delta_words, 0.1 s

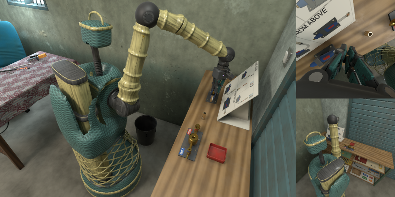R 429 681 933, -1 100 0, -96 -1 -27, 8. Base. Camera 856, 0 63 78, 100 0 0

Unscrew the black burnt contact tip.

R right 6 up 1 away 4 tipaway 1 ccw 27 close 8 B500500500
